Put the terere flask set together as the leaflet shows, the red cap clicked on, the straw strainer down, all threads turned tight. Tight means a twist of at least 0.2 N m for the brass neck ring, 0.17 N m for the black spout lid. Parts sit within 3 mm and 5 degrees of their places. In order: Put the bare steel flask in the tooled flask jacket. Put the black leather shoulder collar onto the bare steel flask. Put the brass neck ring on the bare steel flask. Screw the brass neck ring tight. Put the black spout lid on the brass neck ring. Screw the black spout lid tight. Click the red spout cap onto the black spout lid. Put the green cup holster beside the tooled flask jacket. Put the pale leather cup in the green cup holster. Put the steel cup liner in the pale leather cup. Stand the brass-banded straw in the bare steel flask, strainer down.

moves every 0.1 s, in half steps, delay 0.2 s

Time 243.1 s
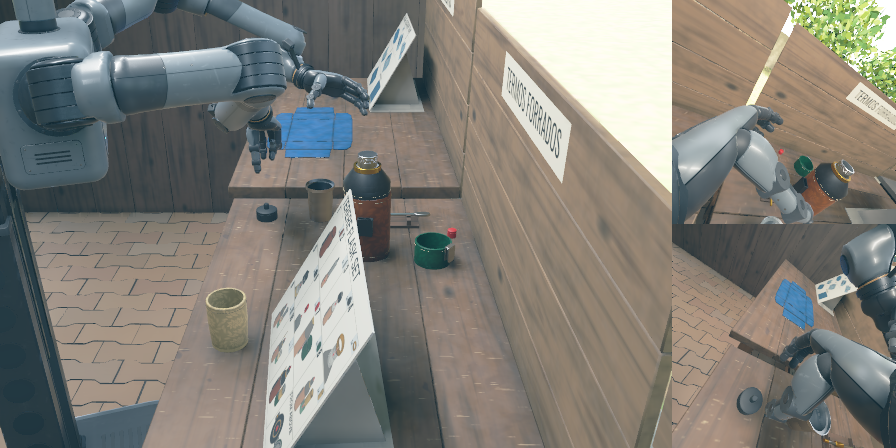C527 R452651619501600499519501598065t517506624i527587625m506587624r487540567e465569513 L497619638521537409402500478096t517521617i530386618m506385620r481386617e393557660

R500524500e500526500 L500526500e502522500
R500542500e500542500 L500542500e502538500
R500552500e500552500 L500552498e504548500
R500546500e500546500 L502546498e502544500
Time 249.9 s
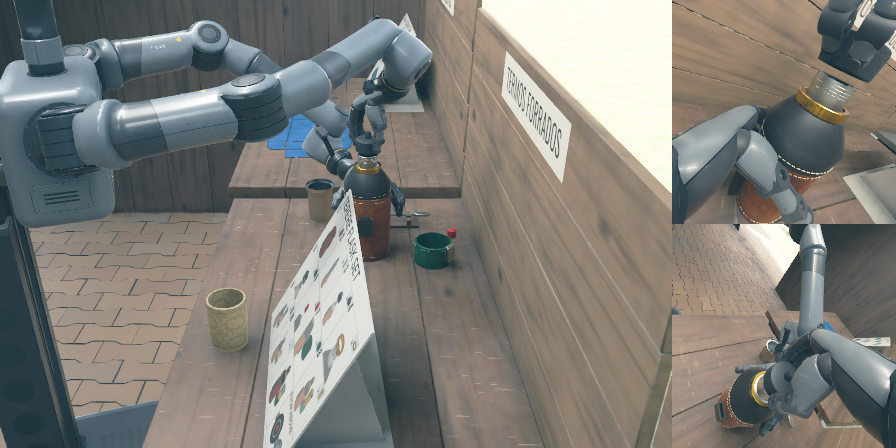C527 R513624576500600498444502583043t516516623i526576624m506576624r487542556e467579498 L514659578502550413400501498096t517524616i530383617m506382618r481382614e421586636

hold
hold
L500500500
L502500500
R500500500
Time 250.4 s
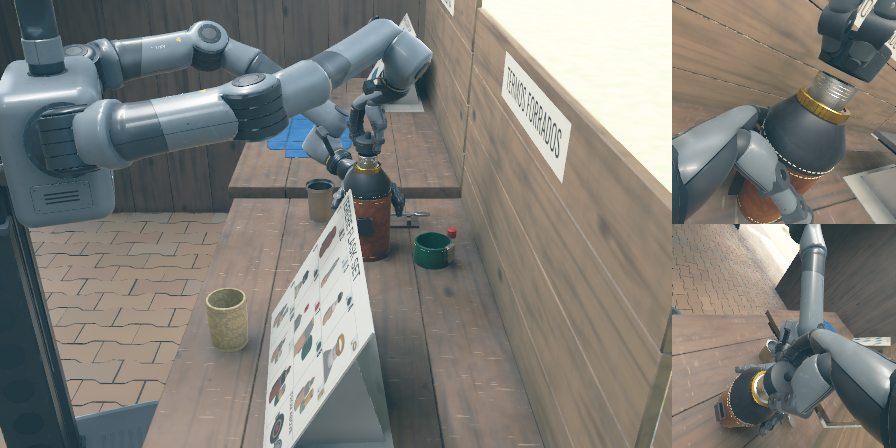C527 R513625576500600497444502583043t516516623i526576624m506576624r487542556e467579498 L514659579502550413400501498096t517524616i530383617m506382618r481382614e421586636

hold
hold
L498496500t500495502i499506503m500505503r500505503
L496496502
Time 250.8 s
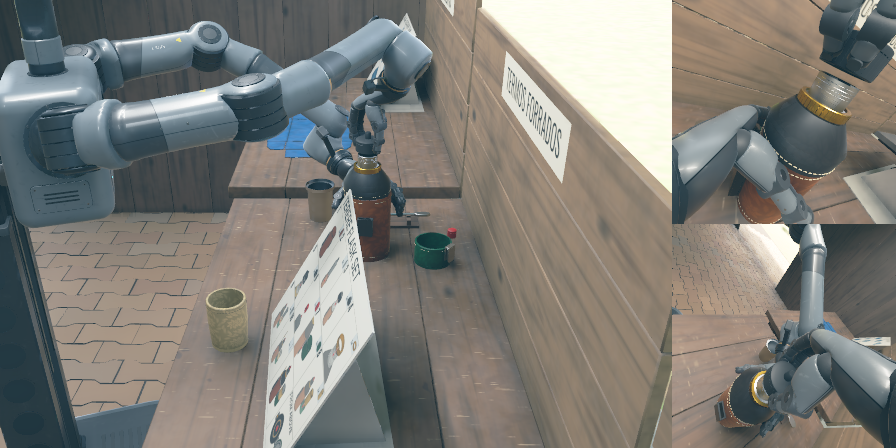C527 R513625576500600497444502583043t516516623i526576624m506576624r487542556e467579498 L514659579502550413400501498096t517524616i530383617m506382618r481382614e421586636

L498496502t500495502i499505503m500505503r500504503
Lt500497502i500503502m500504503r500504503
Li500503502m500504503r500504503
Li500504503m500505503r501506503
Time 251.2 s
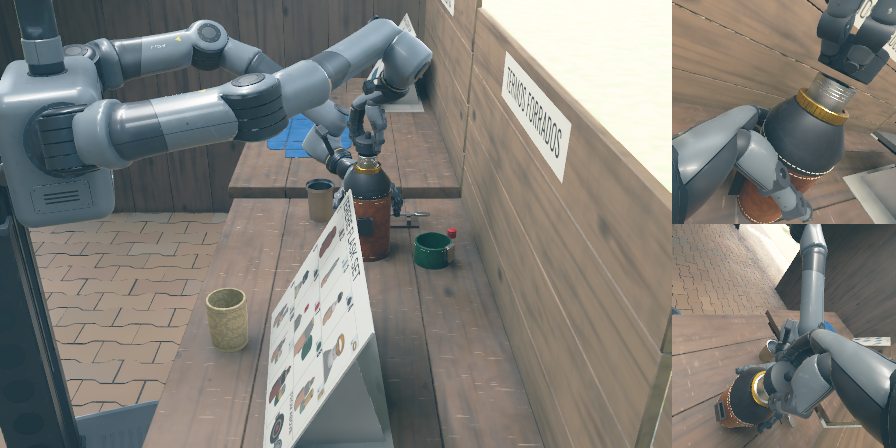C527 R513625576500600497444502583043t516516623i526576624m506576624r487542556e467579498 L514658579502550413400501498096t517519618i530389620m506387621r481387617e421585636

Lt500498501i500500501m500505502r501506502
Lt499495502i500499499m500506501r501506501
Lm500505500
Lt499500500m500505500r500505500
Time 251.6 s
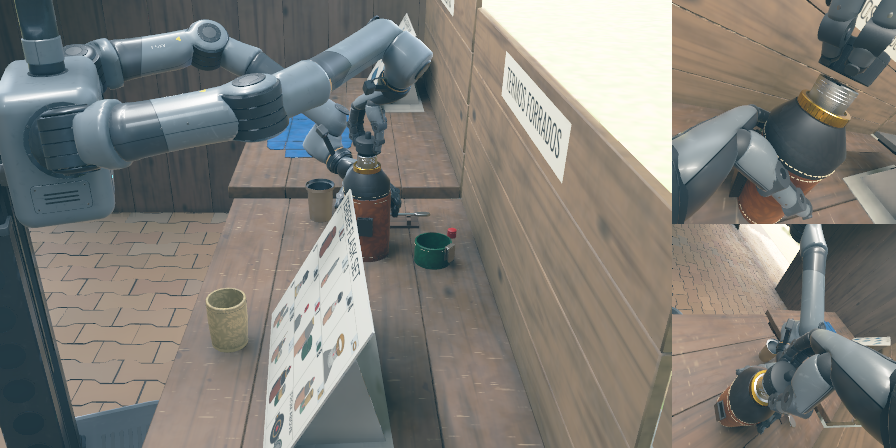C527 R513625576500600497444502583043t516516623i526576624m506576624r487542556e467579498 L514658579502550413400501498096t517517620i530389621m506393624r482394621e421585636

Lt500501499m500505500r500505500
Lm500506500r500505500
Lm500505500r500505500
Rt505533491i499483497r500501500 Lm500505500r500505500
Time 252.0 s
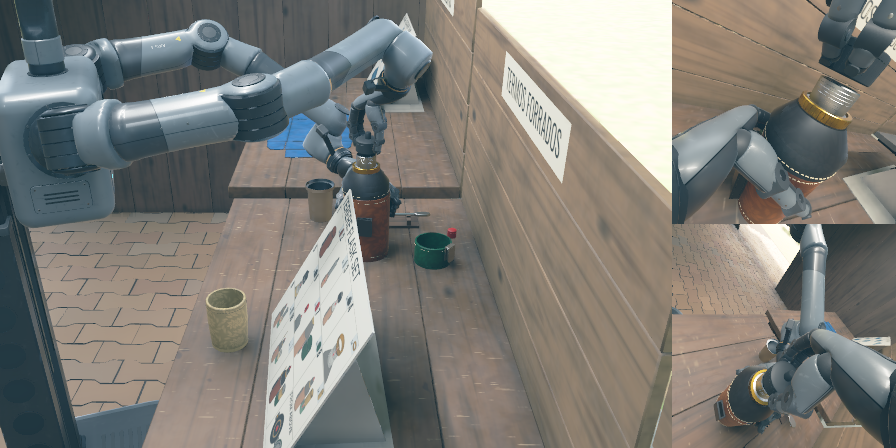C527 R513625576500600497444502583043t516516623i526576624m506576624r487542556e467579498 L514658579502550413400500498096t517517620i529390622m506400624r483400621e421585636

Lt500494502i499506502m500502500r500501500
Lt500482505i499513504m500505501
Lt500469505i499518505m500509500
Lt501467504i499518504m500510500
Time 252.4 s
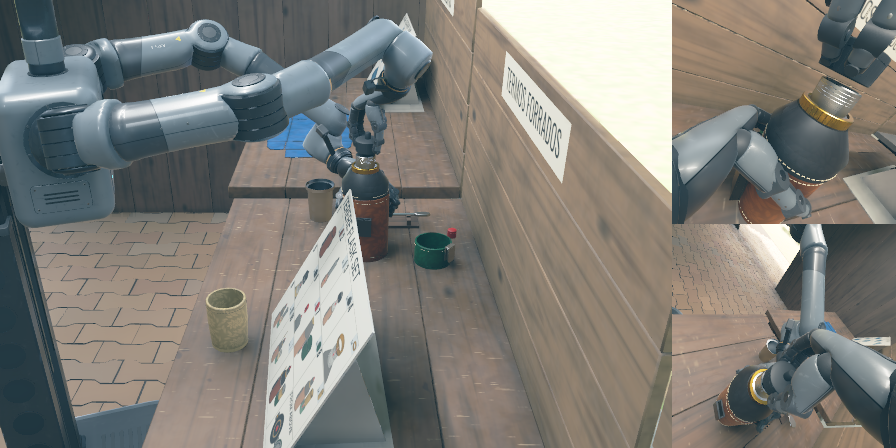C527 R513625576500600497444502583043t518516623i526576625m506575624r486543556e467579498 L514658579502550413400501498096t517515620i529394624m506403624r483404621e421585636

Li499517504
Li499517504m500510500
Li499518504
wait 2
R498504496500500502500t502533491
R494508494
R496506496502500502500
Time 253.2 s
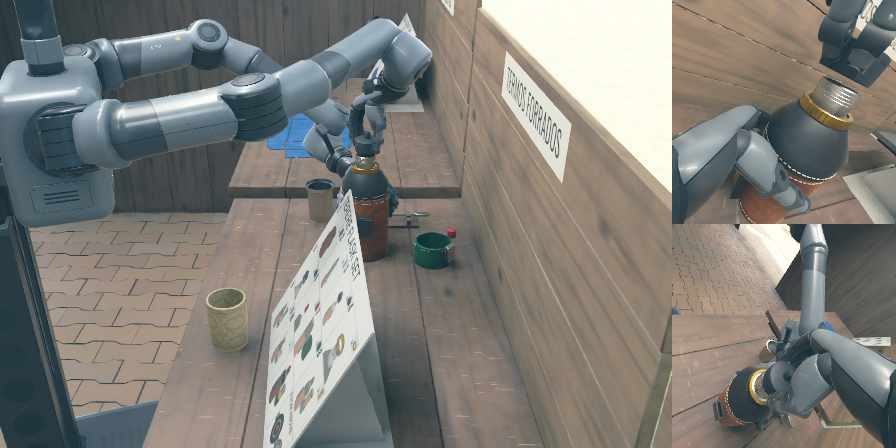C527 R513624576500600497444502583043t518516623i526576625m506575624r486543556e467579498 L514658579501550413400500498096t517513621i529393623m506402625r483403621e421585636

hold
Lt500471503i499520505m500513500
hold
hold
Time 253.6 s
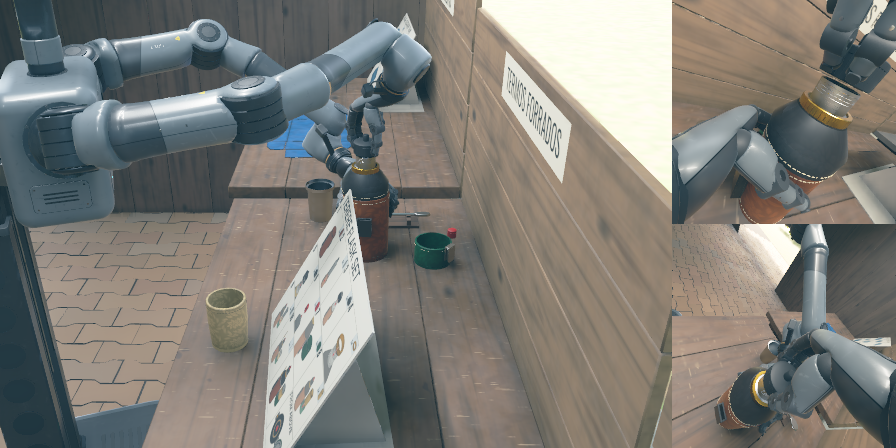C527 R512626576499600498444501583043t517516623i526576625m506576624r486543556e467580496 L514658579501550413400500499096t517512622i529392623m506401625r483403621e421585636

R500500498
R500502498
R502506498
R502510498
R500510500
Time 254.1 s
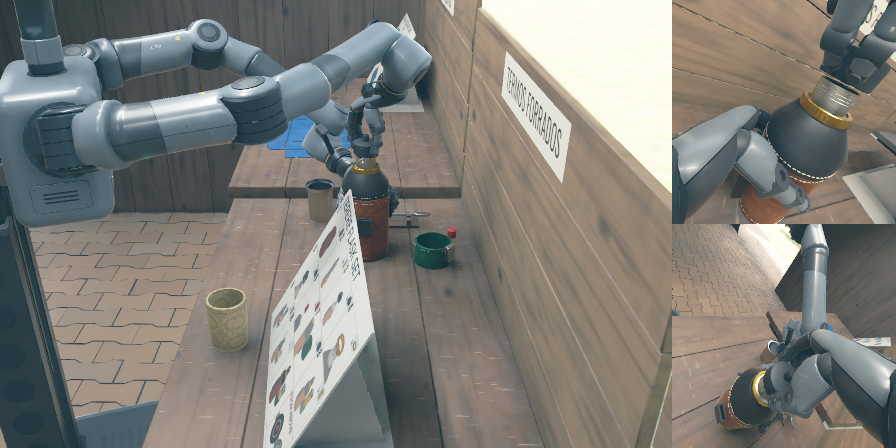C527 R512626575499600498444501583043t517516623i526576625m506576624r486543556e467580496 L514658579501550413400500498096t517512622i529392623m506401625r483403621e421585636

R500510500 Lt500472503i499521505
hold
hold
hold
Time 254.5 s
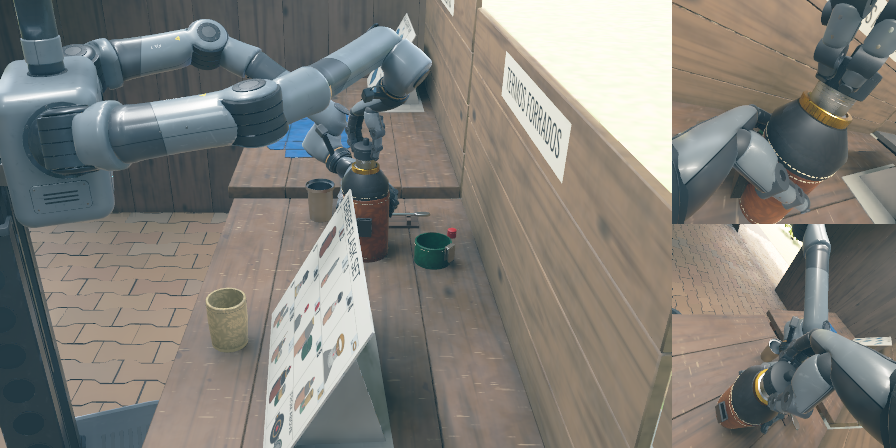C527 R512628575499600498444501583043t517516623i526576625m506576624r486543556e467581496 L514658579501550413400500498096t517512622i529392623m506401625r483403621e421585636

R500512500
R500520500500506500500
R502520500500544502500
R504514498500584502500e490472412
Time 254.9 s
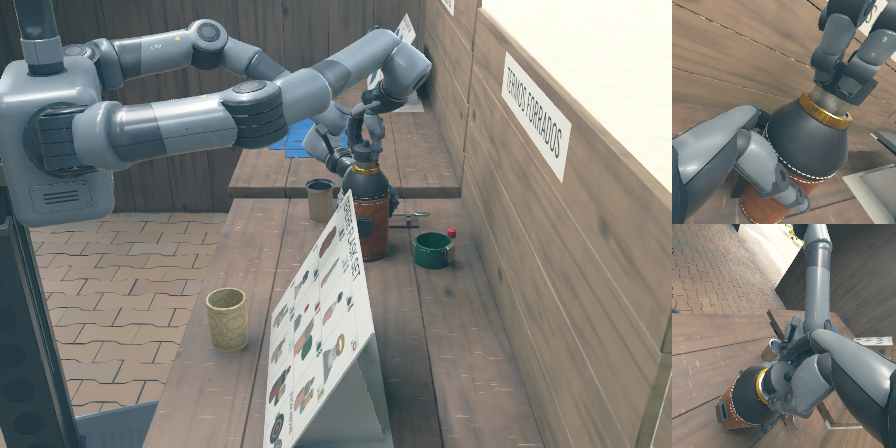C527 R512630575499600498444501583043t517516623i526576625m506576624r486543556e467581496 L514658579501550413400500498096t517512622i529392623m506401625r483403621e421585636

R502514496500600502500
R502514498502598504500
R502514500502590504500e475438460
R502514498502580502500e474434480
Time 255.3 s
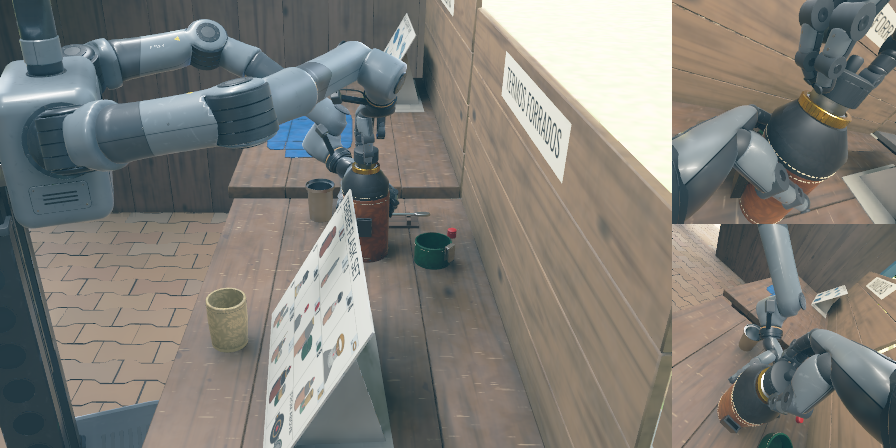C527 R512630575498600498500502600043t516516623i526576625m506576624r486543556e465576482 L514658579501550413400500498096t517512622i529392623m506401625r483403621e421585636

R500514496502576502500e478444494
R500514496500576502500e484456508 Lt499473503i499521505
R500514498500578502500e488462518
R500514498500580502500e493472528
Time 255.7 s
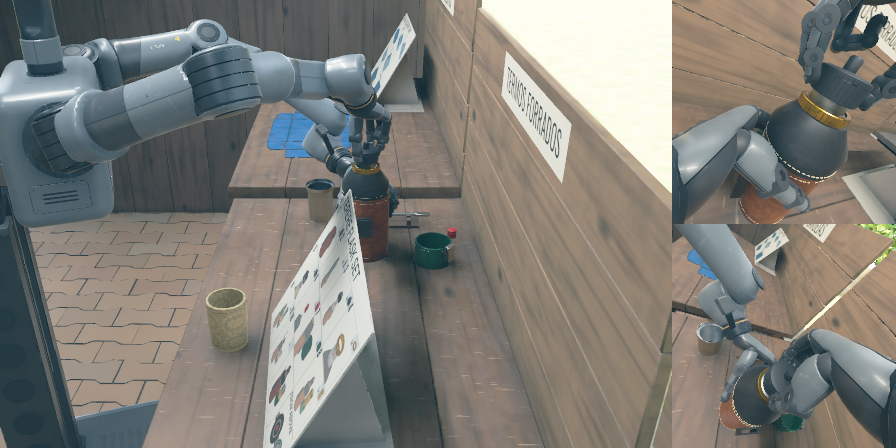C527 R512630575498600501557501582043t516516623i526576625m506576624r486543556e460563476 L514658579501550413400500498096t517512622i529392623m506401625r483403621e421585636

R500514498500590504500e499482540
R502514498500602504500e503486560 Li499521505
R502514498500608502500e505488578 Li499521505
R500514498500610502500e502494592 Lt500474503i499521505
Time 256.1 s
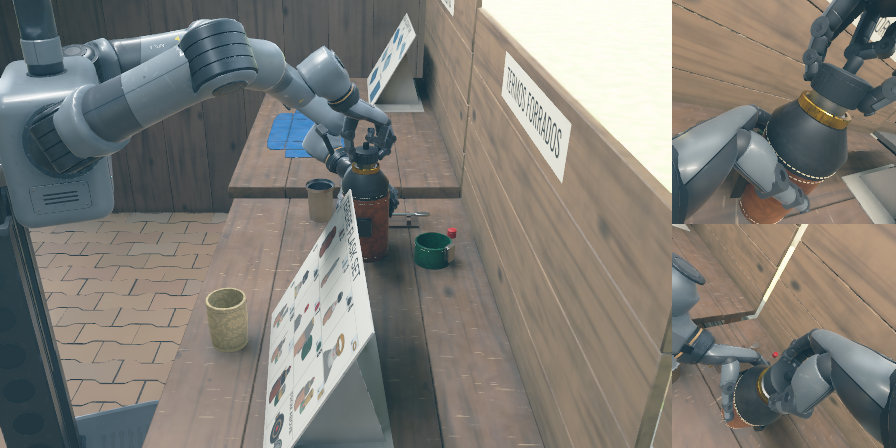C527 R513630575499600503597500523043t516516623i526576625m506576624r486543556e458555485 L514658579501550413400500498096t516512622i529392623m506401625r483403621e421585636

R500514496498610504500e500504600 Li499521505
R500514498498610504500e500518604 Li499522505
R500514498498610504500e498528602 Li499522505
R498514498498610504500t505533491e494540602
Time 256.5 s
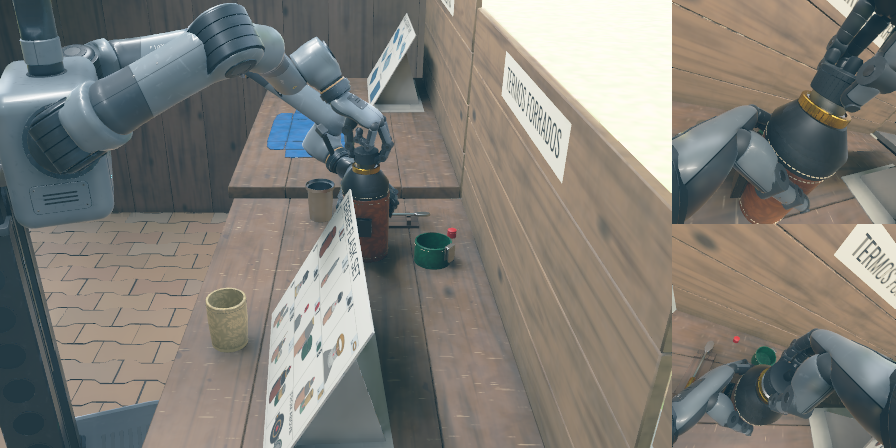C527 R513629575502600504589500454043t516516623i526576625m506575624r486543556e458554500 L514658579501550413400500498096t516512622i529392623m506401625r483403621e421585636

R498514498500608504500
R498514500500600504500t504526495i499487498m500488497e488558588
R498514500500564504500t500509499i500496499m500496499e489540560
R498514500500524504500t499500500i500501500m500501500e494518526
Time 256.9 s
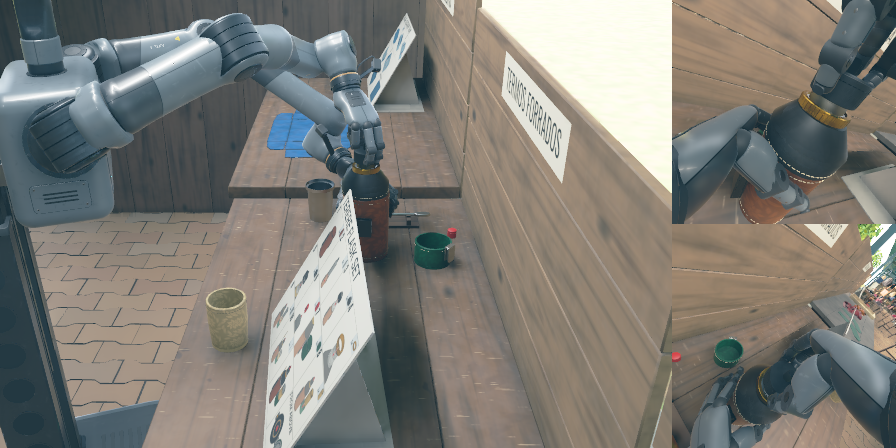C527 R513629575504600502529501404043t517516623i526576625m506575624r486543556e457562520 L514658579501550413400500498096t516512622i529392623m506401625r483403621e421585636

Rt499499500i500501500m500502500
Rt499499500i500502501
Rt499499499i500502500m500502500
Rt500495500i500505500m500506501r500499502
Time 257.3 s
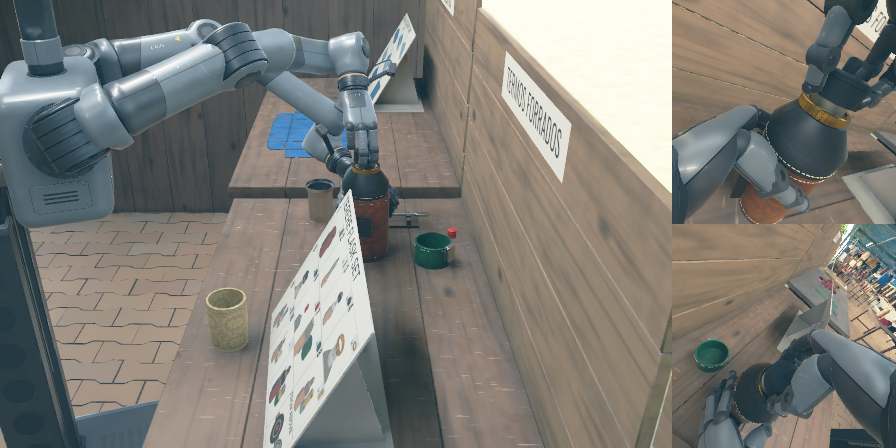C527 R512630575503600501510501400048t516513624i526578625m506577623r486543556e455566528 L514658579501550413400500498096t516512622i529392623m506401625r483403621e421585636

Ri501506500m500507501r500499505
Rt501498500i500503500m500504501r500499505
Rr500499505
R500498500500492500500r500499505
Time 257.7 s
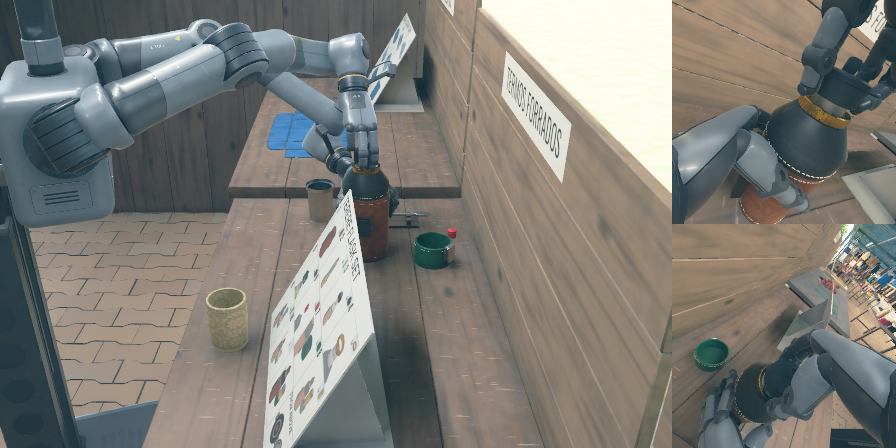C527 R512631575503600501510501401058t516509624i527583625m506583624r487542560e455567528 L514658579501550413400500498096t517512622i529392623m506401625r483403621e421585636

R502490500500454498500t500501500r500499504
R502484500500414498500r500499503
R500486496500394498500e506438410 Lt499475503i499522505
R500494498500390498500e502448402 Li499522505
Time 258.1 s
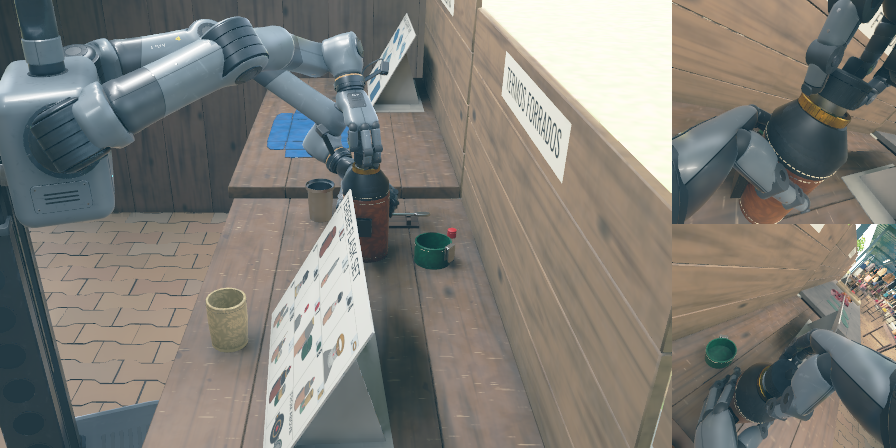C527 R513630575503600501533500406057t517510623i527583625m506583625r487541565e456564525 L514658579501549413400500499096t517512622i529392623m506401625r483403621e421585636

R500498500500388498500 Li499522505
R502502500500388498500e504482396 Li499522505
R502500500502390498500 Li499522505
R500500500502390498500e502508402 Li499522505
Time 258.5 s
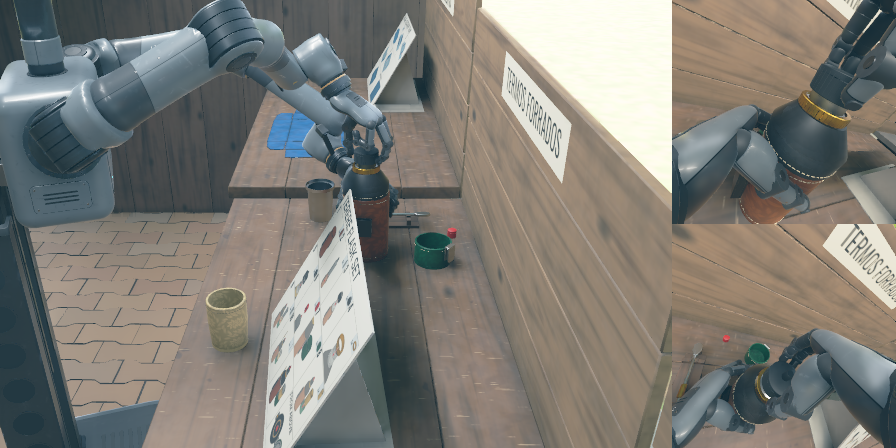C527 R513629575501600502592500460056t517510623i527583625m506583625r487540566e457553505 L514658579501550413400500498096t517512622i529392623m506401625r483403621e421585636

R502500500502390498500 Li499522505
R502500500502394498500e499518432 Li499522505
R504500500502406498500 Lt499476503i499522505
R504500500502420498500 Li499522505m500514501
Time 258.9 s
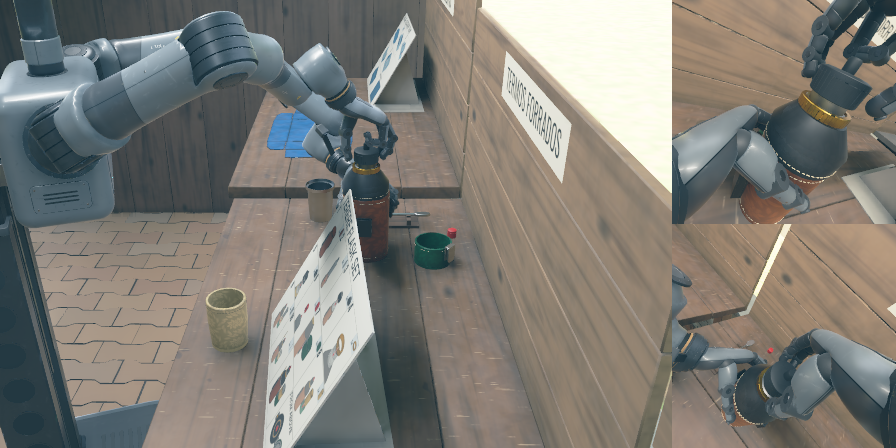C527 R512629575499600501592501540056t517510623i527583625m506583625r487540566e457554484 L514658579501550413400500498096t517512622i529392623m506401625r483403621e421585636

R504500500502426498500 Li499522505
R504500500500424500500e524570480 Li499522505
R504500500500422500500e532598487 Li499522505
R504500498500418500500e534610507 Li499522505
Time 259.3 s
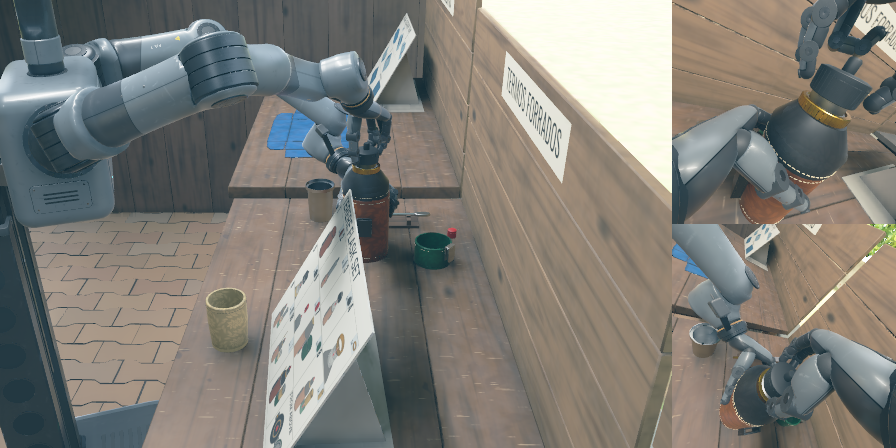C527 R512630576498600500545501589056t517510623i527583625m506583625r487540566e460564476 L514658579502550413400500498096t517512622i529393623m506401625r483403621e421585636

R502500498500406498500e531598539 Li499522505
R500502498500406500500t500504500i500497500m500496500 Li499522505
R498502500500440500500t500505500i500495500m500495500 Li499522505
R498502502500478500500t500505500m500495500 Li499522505
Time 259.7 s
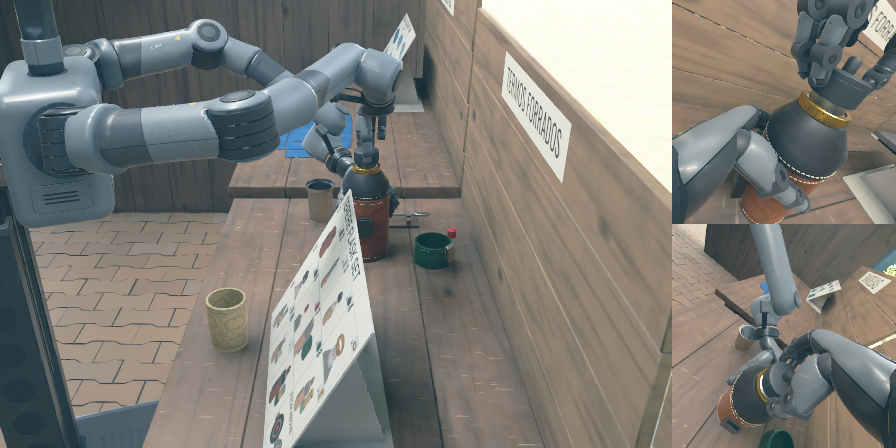C527 R512630575499600499489501599056t517511623i527583625m506583625r487540566e465580479 L514658579502550413400500498096t517512622i529393623m506402625r483403621e421585636

R500500500t500499500i500495500m500495500 Li499522505
Rt500499500i500495500m500495500 Li499522505
Ri500495500m500500499 Li499522505
Rt501509500i500498500m500497499 Li499523505
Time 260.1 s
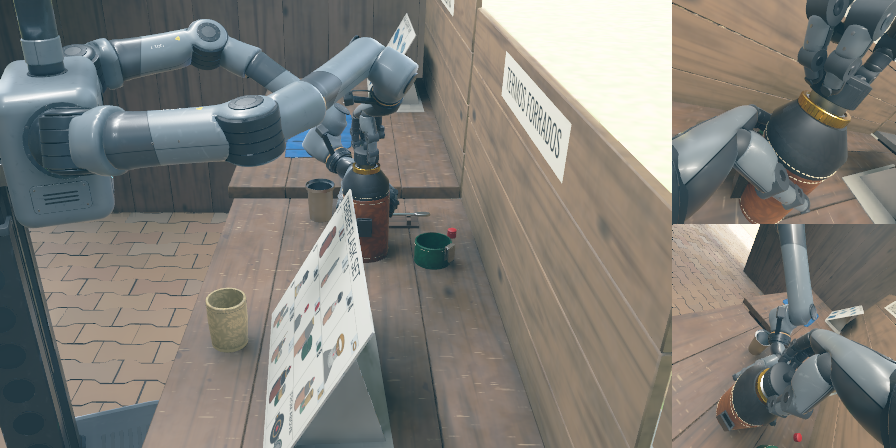C527 R512630575498600499471500596048t517512623i526577625m506577625r487540566e467584485 L514658579502550413400500498096t517512622i529393623m506402625r483403621e421585636

Rt501523497i500493499m500492498r500500498 Li499523505
Rt502533492i499487497m500485496r500500497 Li499523505
Rt502533491i499484496m500484495 Li499523505
Rt503533491i499482496m500482495r500500497 Lt499477503i499523505
